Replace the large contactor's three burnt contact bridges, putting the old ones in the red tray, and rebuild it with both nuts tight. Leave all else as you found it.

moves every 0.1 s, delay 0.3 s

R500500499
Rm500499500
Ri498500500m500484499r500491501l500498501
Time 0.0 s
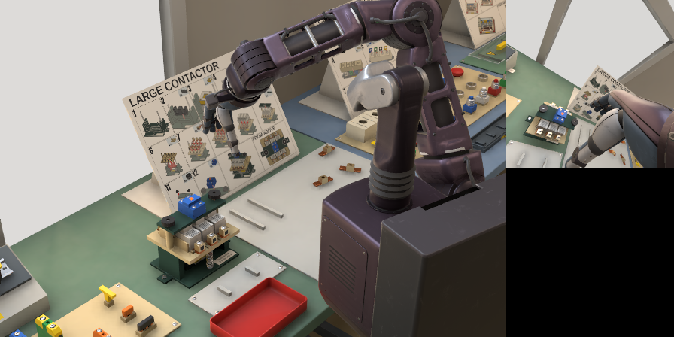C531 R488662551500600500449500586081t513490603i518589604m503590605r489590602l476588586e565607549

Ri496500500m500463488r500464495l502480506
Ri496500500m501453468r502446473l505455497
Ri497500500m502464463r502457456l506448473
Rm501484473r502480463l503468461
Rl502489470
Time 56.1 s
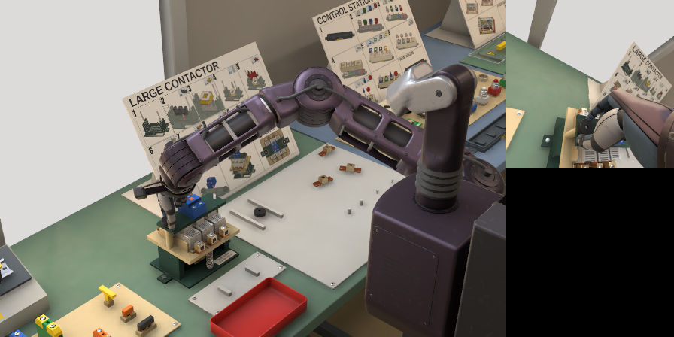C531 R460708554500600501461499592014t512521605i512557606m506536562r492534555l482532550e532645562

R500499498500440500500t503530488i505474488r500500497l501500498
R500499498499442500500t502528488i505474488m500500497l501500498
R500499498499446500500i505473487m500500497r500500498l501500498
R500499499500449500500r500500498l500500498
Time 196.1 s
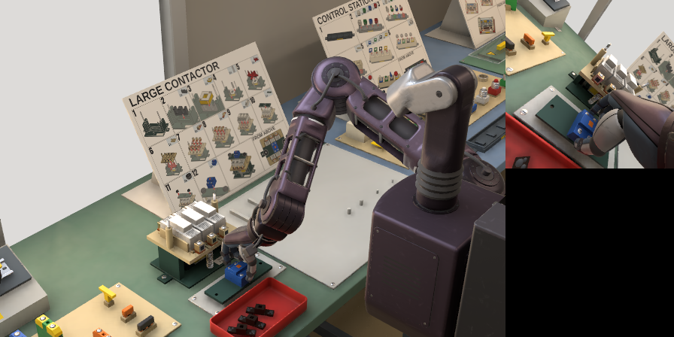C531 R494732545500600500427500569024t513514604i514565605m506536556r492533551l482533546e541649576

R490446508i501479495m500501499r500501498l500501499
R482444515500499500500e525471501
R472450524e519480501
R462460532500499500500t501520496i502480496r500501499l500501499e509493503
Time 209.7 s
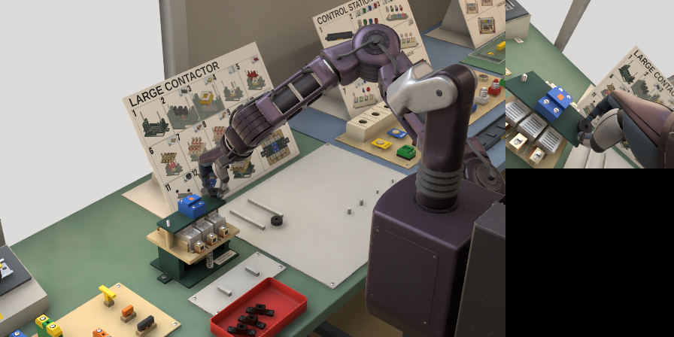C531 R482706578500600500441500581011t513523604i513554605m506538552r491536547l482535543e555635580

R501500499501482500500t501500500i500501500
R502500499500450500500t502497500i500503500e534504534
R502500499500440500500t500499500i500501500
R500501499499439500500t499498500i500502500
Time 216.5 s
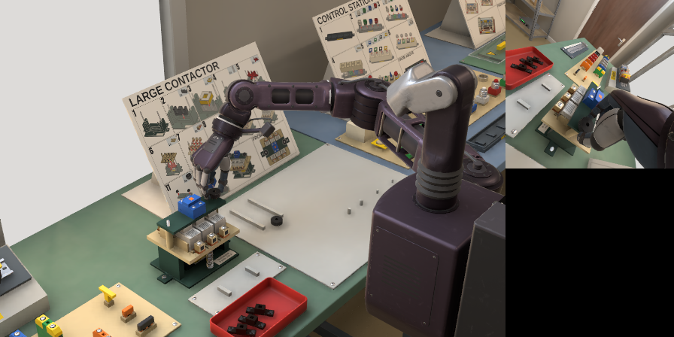C531 R482708578501600499439500421012t513523605i512557606m505536562r492534555l482533550e559669595

Rr500500497
R500499498501509500500m500500497l501500498
R500499499501530500500m500500497r500500498
R500499499501548500500r500500498l500500498
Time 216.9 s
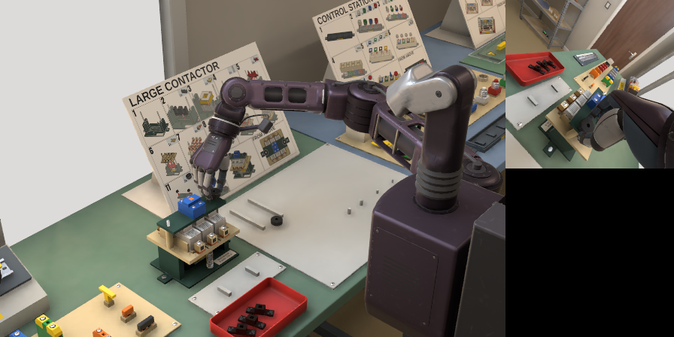C531 R482708578500600500443500418010t512524604i512556605m505536560r492534553l482533548e559669595

R500499499500554501500t502516495m500500497r500500498l500500498e527468506
R500499498500553501500
R500499498500550500500m500500497r500500498l500500498
R500500498500549500500
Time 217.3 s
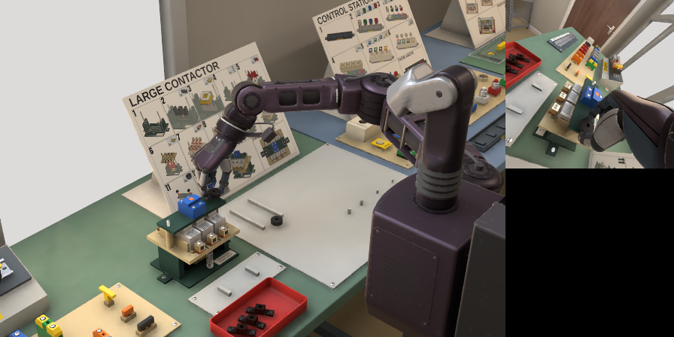C531 R482708578500600501409501459010t511524604i513556605m505536557r492534551l482533546e568663598

R500500499500551500500
R500499499500556501500t504516495m500501499r500501498l500501499
R499499499500559501500e468481476
R499500498500561500500e460471462
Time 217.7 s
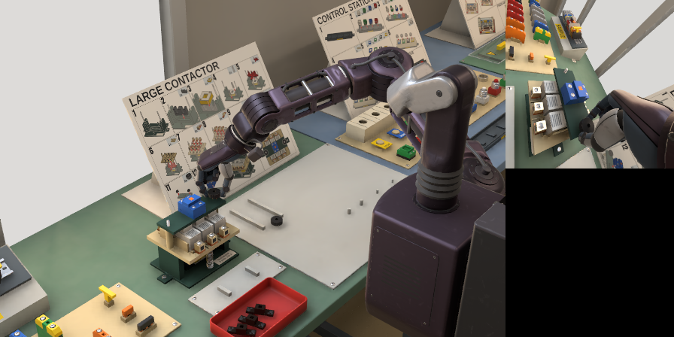C531 R482708577501600501401500517009t511524604i513556605m505536554r492534549l482533544e568652596

R499500499500562500500e456470453
R499500499501561500500i502484495r499501499l500501499e456473446
R500499499501540500500t502509498i501491498r500501500l500501500e471478456
R500499499500497500500t500501500i500499500r500499500l500500501
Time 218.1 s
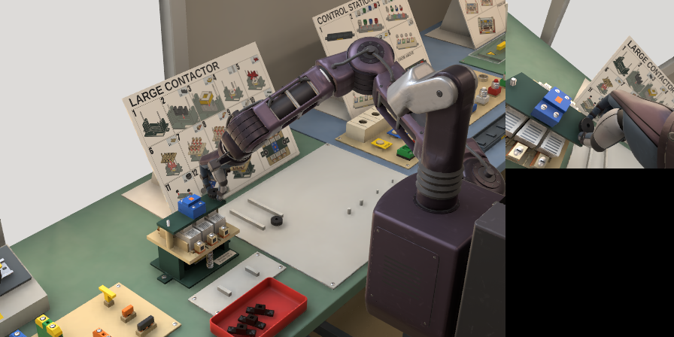C531 R482708577500600500444500583010t512524604i513555605m505537553r492535548l482534543e557643586

R500499500499459500500t500498500i500502500r500499500l500499501e528499525
R501499500499442500500t501496500i501504500l500499500
R501499500500439500500t500500499i501500500
R500499498500438500500t499500500i500501500
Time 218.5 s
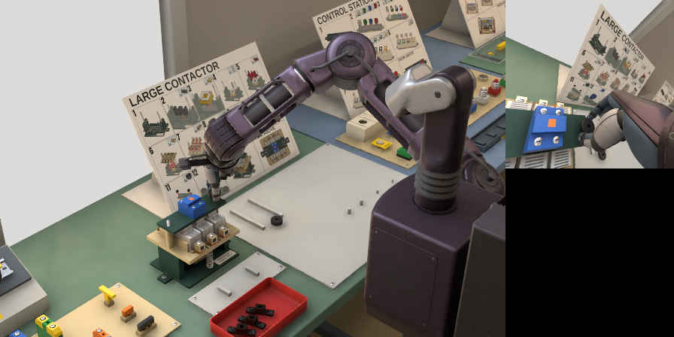C531 R482708577500600500471500596012t511523604i512557605m505537553r492535548l482534544e546634571

R500499498500442501500t500499500m500499503r500500502l501500501e532518529
R500499499499446501500m500499506r500500504l501499503
R499498499499450501500i500501500m500499506e516536524
R498499498500451501500t501499500m500500504e508554524
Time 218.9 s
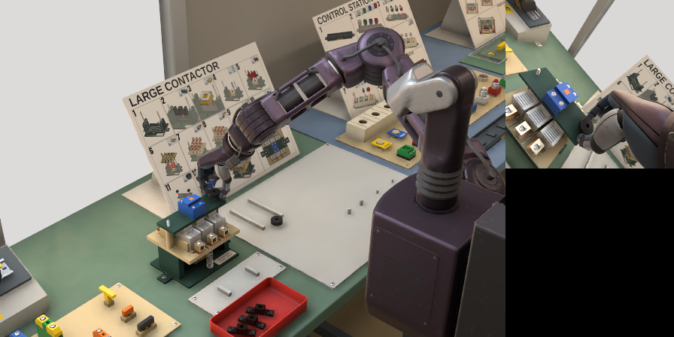C531 R482708577501600500406501534015t511520604i513559605m505537554r492534548l482534544e564640589

R499500499500451500500r500500502l500500501e499560518
R501500500500448500500t501505500i500495500m500501503r500500505l500500504
R501500500500444500500t500504500r500500504
R500499498500461501500t500504500i500495500m500500502
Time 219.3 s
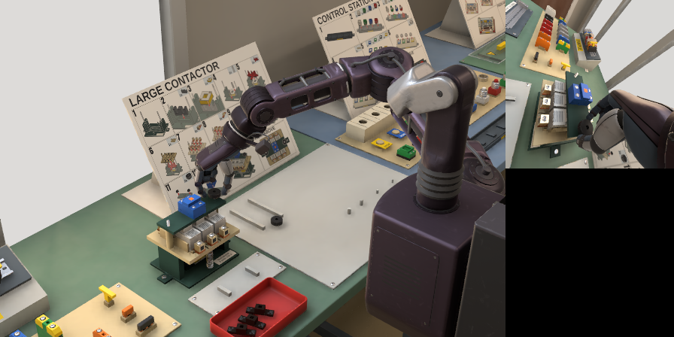C531 R482707577500600501403500475016t512519604i513560605m505536560r492534551l482533546e568652596

R500500498500504500500t500504500i500499499
R501499499501540500500t500505499i500495499e523480507
R501499499501552501500t501512497i501490497m500500498r500500498l500500498e524466504
R500499497500550501500t503516495i503482495m500500497l501500498
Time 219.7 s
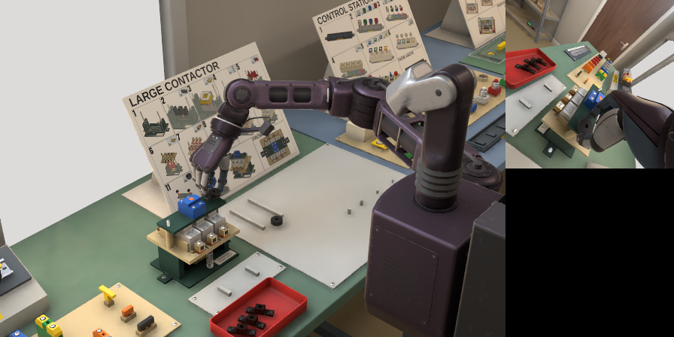C531 R482707578501600500428501431013t513522605i513556606m506537562r492534555l482533550e562667597

R500499497500549501500r500500497e504461491
R500500497500548500500i503483495m500500497l501500498
R500499497500550500500t505515495r500500498
R500499497501555500500m500500497r500500498l500500498
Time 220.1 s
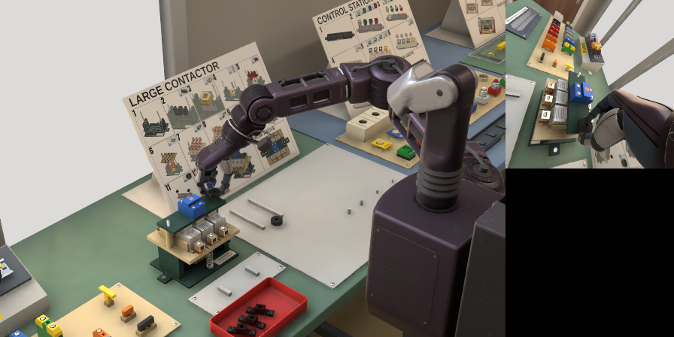C531 R482707578501600500400501493009t510524604i513555605m506537560r492534553l483533548e569653596

R499499497501559500500
R499500496501560500500t506515496m500500497r500500498l500500498e460477465
R499500497501561500500e456473454
R499499497502561500500t507516495i501485495m500500498r500500498l500501498e455473444
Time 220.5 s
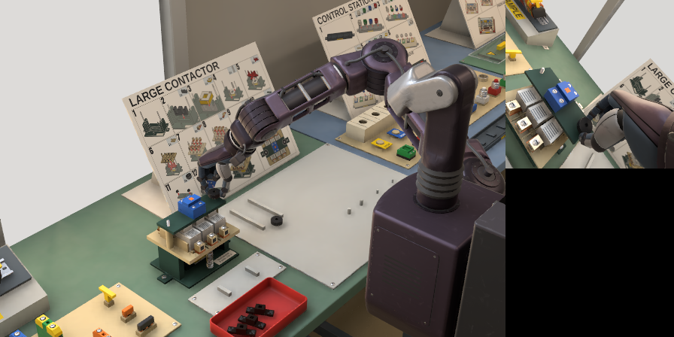C531 R482707578501600499422501562009t510524604i514555605m506537557r492534551l483533546e561645589

R498499498502541500500t504509498i500491498r500500499l500500499e469480455
R498499498501496500500t500501500i500499500m500500501r500500501l500500501
R499499499500459500500t499498500i501501500e526499524
R500499500500441500500t500496500i501503500
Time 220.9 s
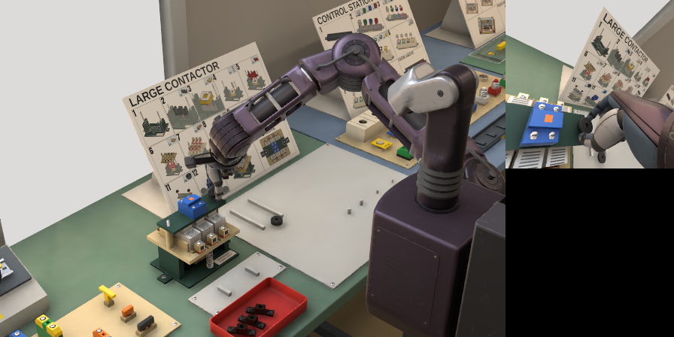C531 R482707577500600500485500599010t510524604i512556605m506537554r492534549l482533544e545635572

R499500500500439500500t500499500i501499500
R500500498500439500500t501498500i501501500e537514533
R500499498500441500500m500500501
R500499499500446501500
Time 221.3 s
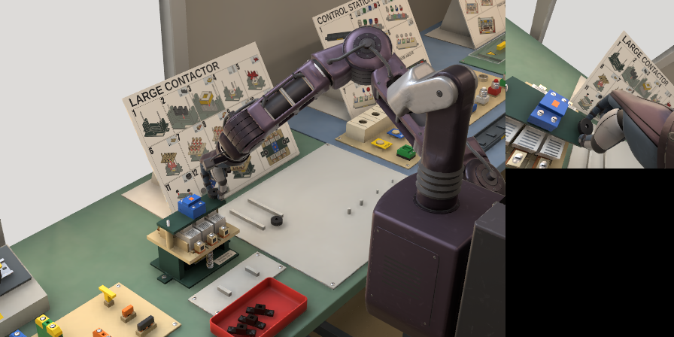C531 R482707578501600500427501569014t509521604i513558606m506537555r492534550l482533546e558637583

R499499500500451501500i500501500m500500501r500500501l500500501e516537524
R499500499500452501500t501499500i499501500m500500503r500500502e508553524
R500500499500451500500t502499500m500500504r500500503l500500503e499563519
R500500500500448500500t502504501i499494500m500500505r499500504l500500504e487558508
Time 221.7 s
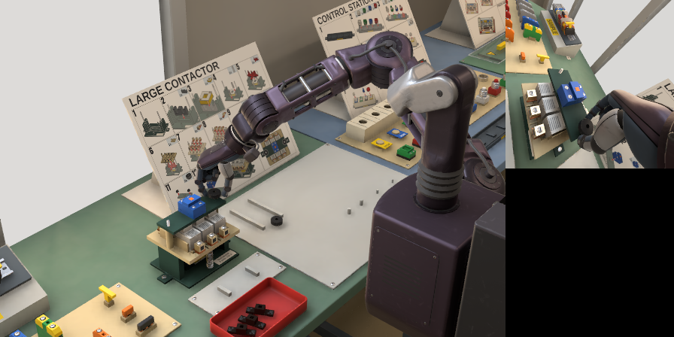C531 R482707577500600500400500500016t510520604i514559606m506537556r492534551l482533546e568646593

R500500500500443500500
R500499498500461501500t501505500i500493499e477515492
R500499497501504501500i500496499r500500501
R501499499501540500500t500508498i501492498r501500500l500500499
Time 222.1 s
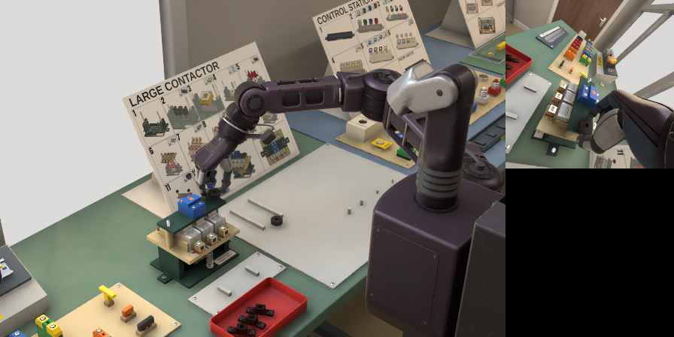C531 R482707578501600500424501435013t512522605i512557606m506536561r491534555l482533550e563668597

R502499499501552501500t501514496i502487496m500500498r500500498l501500498
R501499498500552501500t503518495i503481494m500500497e514465499
R500499498500551501500t503516495r500500497l501500498
R500499498500550500500m500500497l501500498
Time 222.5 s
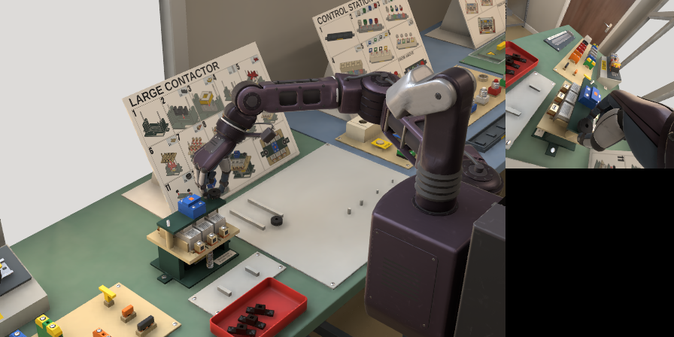C531 R482707578501600500408501461010t511524604i512556606m506537561r492534555l482533549e568663598

R500500498501553500500r500500498e485481488
R500500498501557500500m500500497r500500498l500500498
R499499498501560501500e465476472
R499500498501561500500m500500497r500500498l500500498e458461456
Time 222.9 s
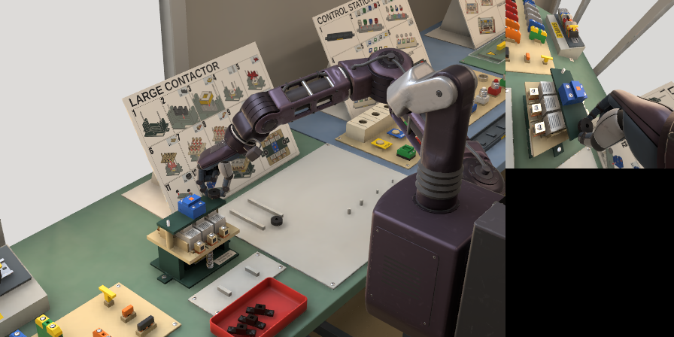C531 R482707578501600499404501529010t511524604i512555606m506537558r492534552l483533547e567651595

R500499498501562500500e455460446
R500499498502561500500t504516495i503483494r500500498e456470442
R500499499502532500500t502508498i501492498r500500499e475482462
R499499499501487500500t500499500i500501500m500500501r500500501l500500501
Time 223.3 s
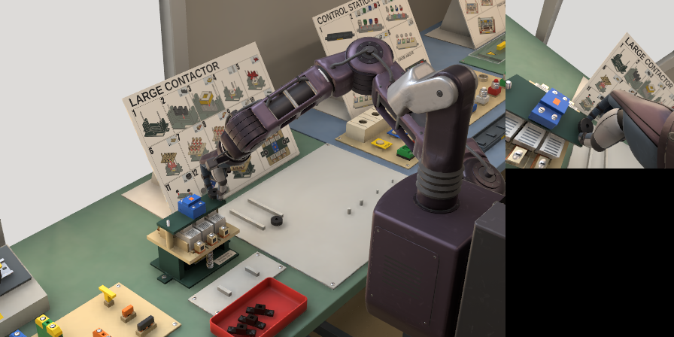C531 R482708578500600499457501590010t511524604i512555606m506537555r492533550l482533545e552639580

R500499499500453500500t500497500i500502500e531503531
R501499500500441500500t500499500
R500500499500440500500t500499500i500501500
R500500498500439500500t500497500i500503500e536514531
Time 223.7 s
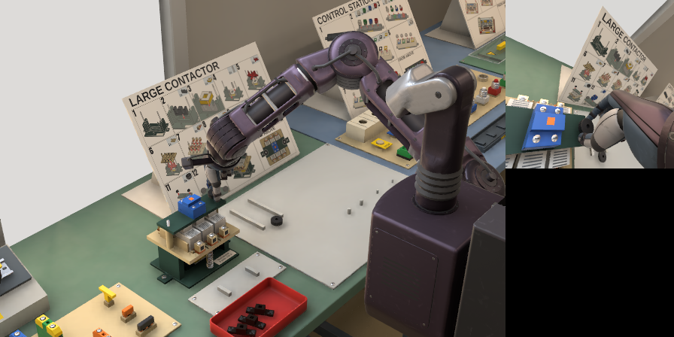C531 R482707577500600500457500591013t511522604i512557606m506537555r492533550l482533545e551635576

R500499498500442500500
R500498499500447501500t500498500m500500503r500500502l500500501
R499499499500452501500t501500500m500500505r500500503l500500503e514540524
R498500499500452501500m499500505e506556523
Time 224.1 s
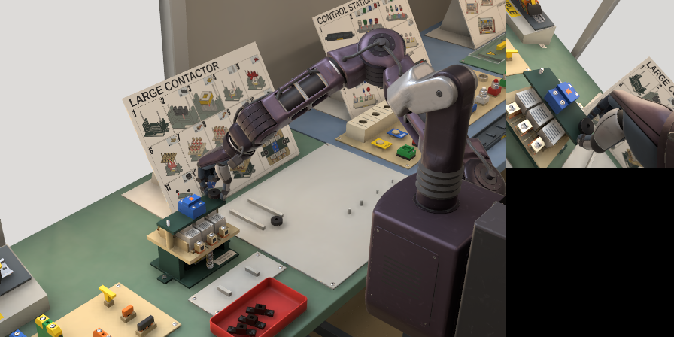C531 R482708577501600500405501530017t511519604i512560606m506537555r492533550l482533545e565641589

R499500500500450500500t501502500i500497499m499500505r500500503l500500503e495564516
R500500500500447500500t501505500i501492499
R501500499500443500500i500493500
R500499497500454501500t500504500i500498500
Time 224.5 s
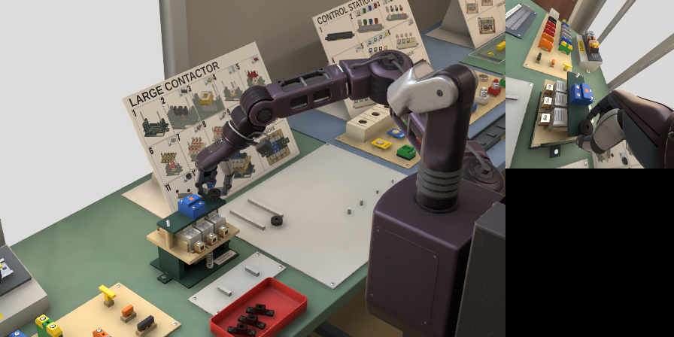C531 R482707578501600500406501465017t512519604i512560606m505536561r492533554l482533548e568660598

R501499497500475501500t500504500i500500499
R501499498t500505499i501494498m500500499
Rt501511497i502487497m500500498r500501498l501500499
Rt502516495i503481495m500500497r500500497l501500498
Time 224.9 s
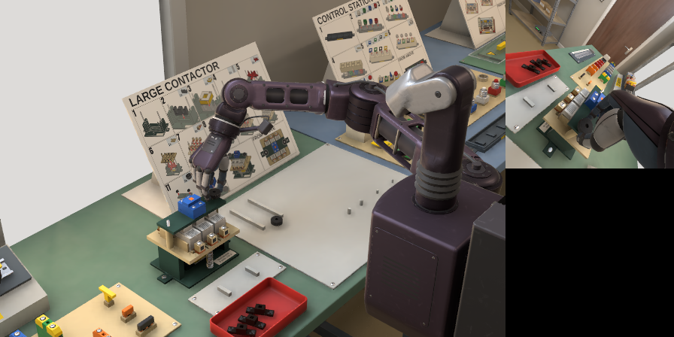C531 R482707577500600499442500418012t513522605i513557605m505536563r492533555l482533550e559670595

Rm500500497
Rm500500497r500500498l500500498
R500500499501515500500t502516495m500500497r500500498l500500498e510492505
R500500500501537500500r500500498
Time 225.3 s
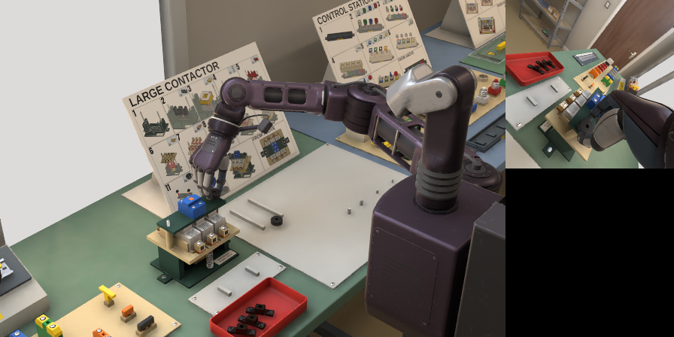C531 R482707577500600500443500418010t513523604i513555605m505536560r492534553l483533548e558670595

R501500500500552500500t502517495m500500497r500500498l500500498
R500500499500554501500
R500500499500552500500m500500498r500500498l500501498e513466498
R500500499500551500500m500500498r499501498
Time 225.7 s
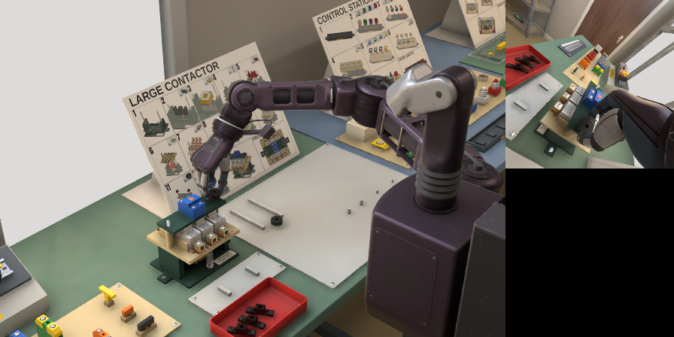C531 R482707578501600501415501448010t513523604i514555606m505537557r492533550l482533546e566665598

R500500499500551500500
R500500499500554501500
R500500499500558501500m500501499r500501499l500501499
R500500499500561500500e464475471
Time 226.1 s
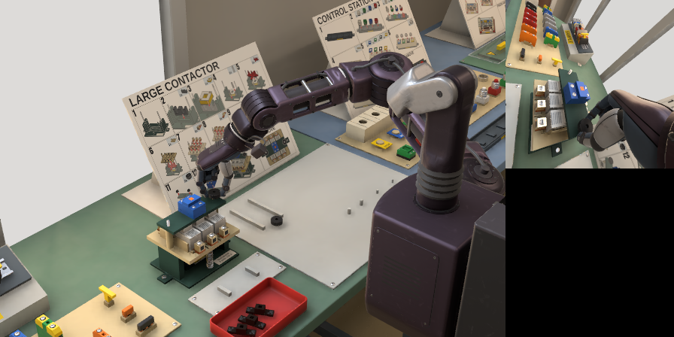C531 R482707578501600500400501506010t512523604i514554606m505537554r492534548l482534544e569655597

R500500499500562500500e457463455
R500500499501561500500e456463446
R500500499501558500500t502514496i501486495r500501500e458472443
R500500500500523500500t501506499i500494499e482481468
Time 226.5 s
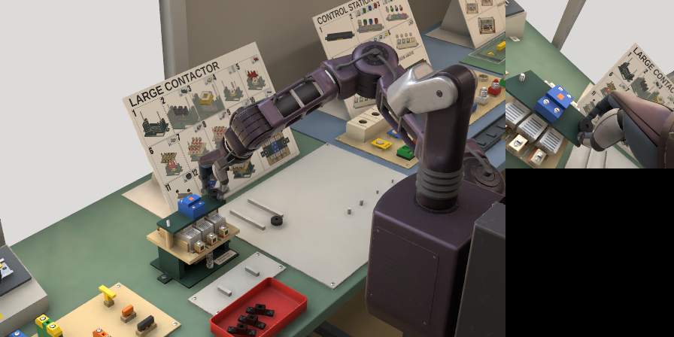C531 R482708578500600499443501582011t513523604i514554605m505538553r492535547l482535543e555642585

R500500500500478500500t500499500i500501500r500499500e514494508
R501500500499448500500t500497500i501503500r500499500e536512542
R501500500499440500500t500501500i501500500
R500500499500438501500t500499500i501501500
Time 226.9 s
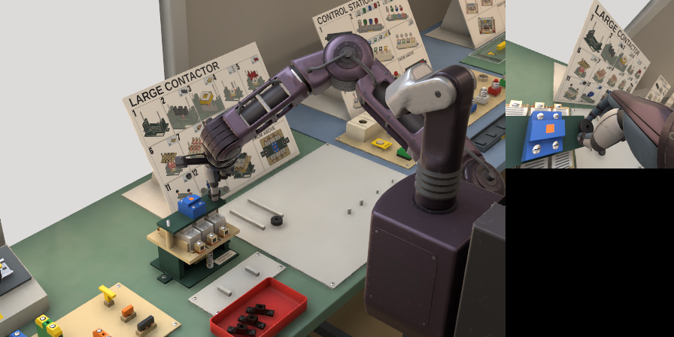C531 R482707578501600500473500596012t513522605i513555606m505538553r492535547l482535543e548634573

R499499497500438501500t499498500i500503500
R500498497500442501500t499497500i500503500
R499498499500448501500
R499499499500452501500t500499500m500499504r500500503l500499501e512535519
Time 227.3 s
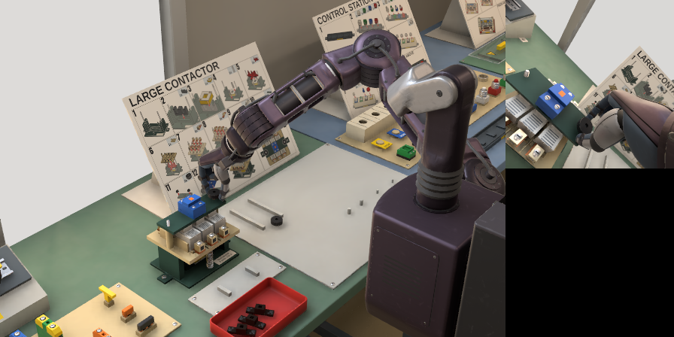C531 R482708578501600500411501545015t513520605i514558606m505538553r492535547l482535543e563641589

R498499499499451501500e504553519
R500499499500450500500t500506500i499496500m500499509r500499508l501498507e494558513
R501500500500446500500t500507500i499494500
R500500499500445500500
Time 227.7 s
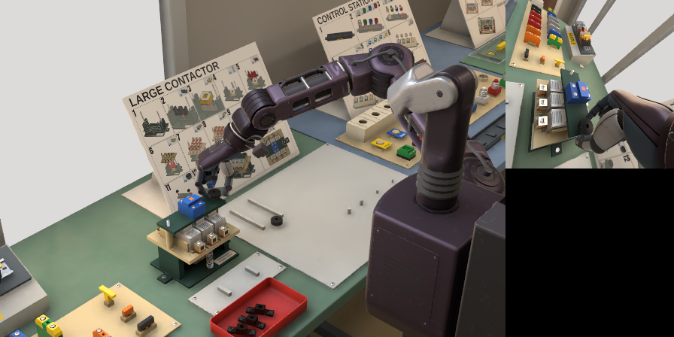C531 R482707577501600500402501478018t512518605i513560606m505537556r492534549l482534544e568655597

R500500498500477501500t500502499i500496499
R500500498501521501500t501507498i502490497m500501499r500500499e514490505
R502499499501548500500t501515495i502486495m500500497r500500497l500500498
R502499498500553501500t503518495i503484495
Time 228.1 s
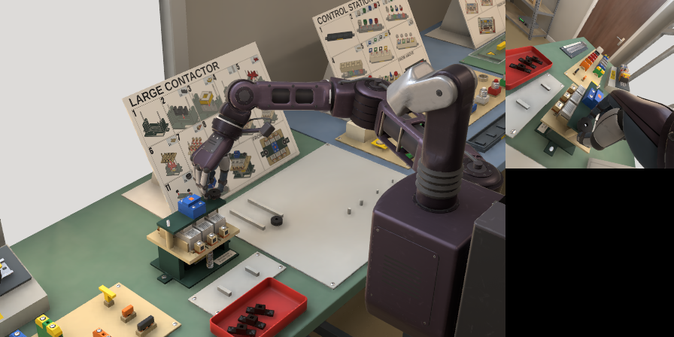C531 R481708578501600500433500426012t512522605i512556606m505536562r492533556l482533550e561669596

R501499498500551501500t504516495i503483494m500500497r500500497
R500499497500550501500m500500497l501500498e500467492
R500499497500552500500r500500498
R500499497501555500500i502484495m500500497r500500498l501500498
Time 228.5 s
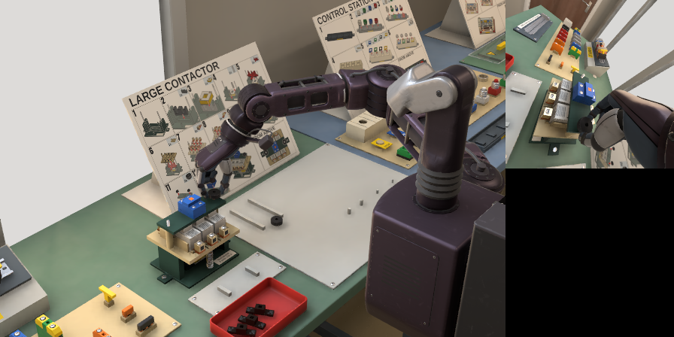C531 R482708578501600500401501484009t510525604i513555605m505536559r492533553l482533548e569659598

R500499497501558501500
R499499496501560501500t506516495m500500497r500500498l500500498e463473469
R499499497501561500500e457461453
R498499498502561500500e454460442
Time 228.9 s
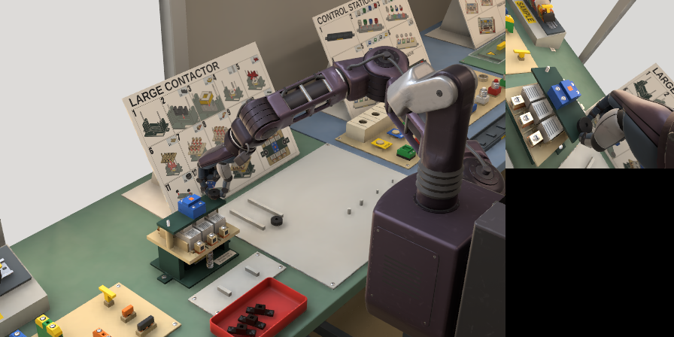C531 R482708578501600499412501547009t510524604i514555605m505537556r492533551l483533546e566651594

R498499498502554500500t505512497i501488497m500501499r500501499e460472444
R498498499502515501500t502504499i500496499m500501500r500501500e487481473
R498499500501472500500t500499500i500501500m500500501r500500501e518494512
R499499501500446500500t500497500i501502500l500500501
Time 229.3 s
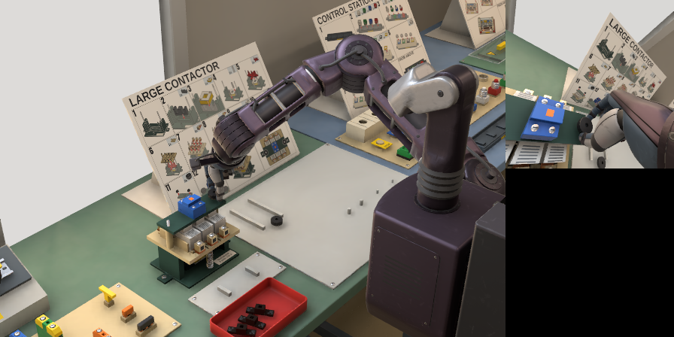C531 R483708578500600499474501597009t510524604i513555605m505537554r492533549l483533545e550639579

R499499500500439500500t501500500i501499500
R500499499500439500500t500499500i501501500
R500500499500440500500t500499500
R500500499500444501500
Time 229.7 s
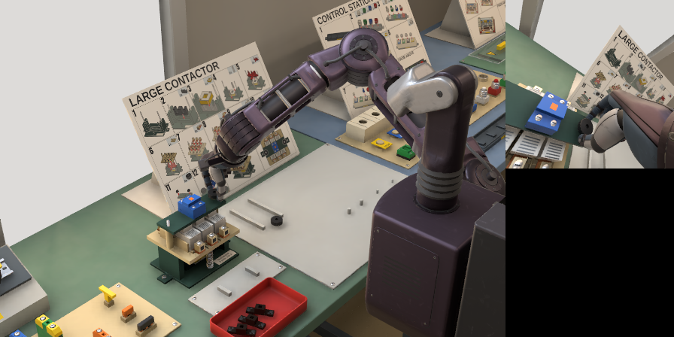C531 R482708578501600500441500581014t510521604i513557606m505537555r492533550l482533545e552635578

R500499499500449501500t500499500i500501500
R499499499500452501500t501499500m500500503r500500502l500500501e512544523
R499499499500452500500i499501500m500500505r500500503l500500502e504560521
R500500500500449500500t502505500i499495500m500500507r499500505l500500504e493564513
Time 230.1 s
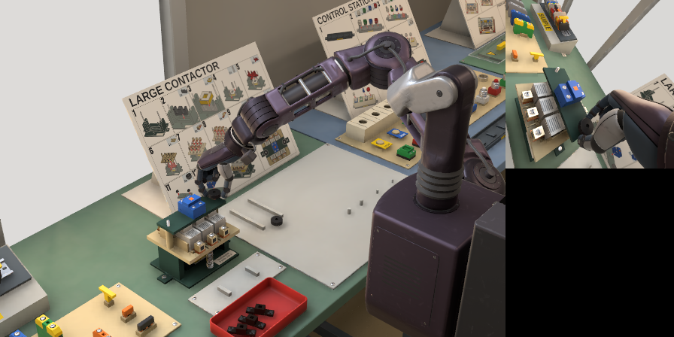C531 R482708578501600501400501507015t510520604i514558606m505537555r492533550l482533546e567645593

R501500500500445500500
R500500498500448501500i500496500
R500499498500485501500t501504500i500499499e493501497
R500499498501527500500t500505499i501492498
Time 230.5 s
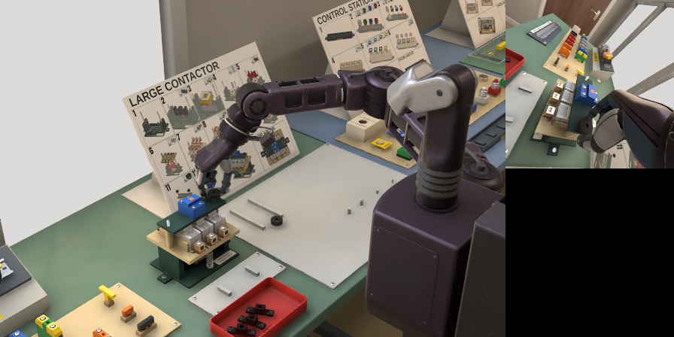C531 R482708578501600500413501450013t512522604i513558606m505536561r492533554l482533548e567663598

R502499499501551500500t500512496i501487496m500500498r500500498l500500498
R501499498500553501500t502516494i503481494m500500497l501500498
R500499499500551501500t503515495r500500497e509466496
R500499499500550501500m500500497l501501498
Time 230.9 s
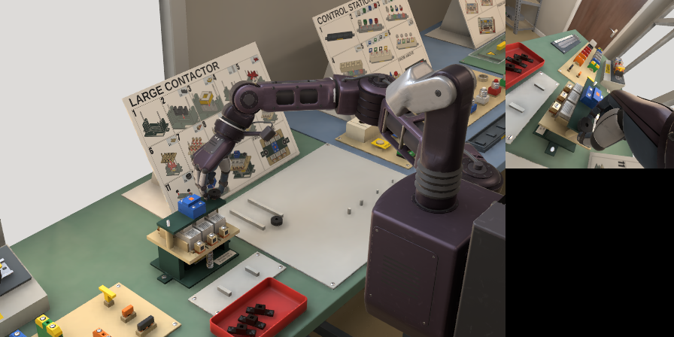C531 R482708578501600501416501446011t512524605i513557605m505537562r491533555l482533550e564666597

R500499498500551500500r500500498
R500499498500556500500m500500497r500500498l500500498
R499499498501559500500e468476475
R499499498501561500500t503516495m500500497r500500498l500500498e460469464
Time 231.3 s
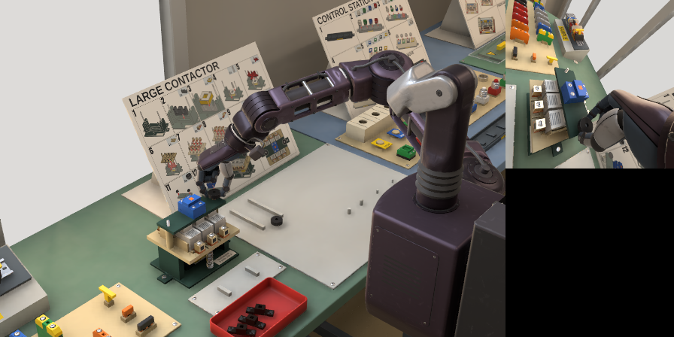C531 R482708578501600500403501523010t512524604i514555605m506537558r491533552l482533547e567652595

R499499498501562500500e456465453
R500500498501562500500t504516495i502485495m500500498r500501498l500501498e455468444
R500499499501548500500t503511497i501490497r500500499l500500499e465477451
R499499499501505500500t501503500i500498500m500500501r500500501l500500501
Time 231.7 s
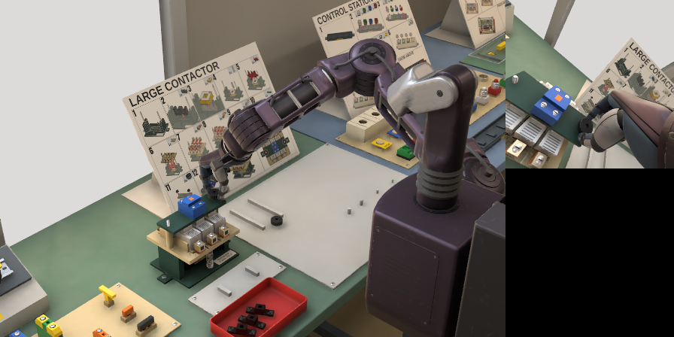C531 R482708578500600499450501586010t511523604i514554605m506537555r492533550l482533545e553641583

R499499500500465499500t501498500i500501500e523499521
R500499500499444499500t501497500i500503500
R501500499499439500500t500500499i500501500
R501500498500439500500t499500500i500502500
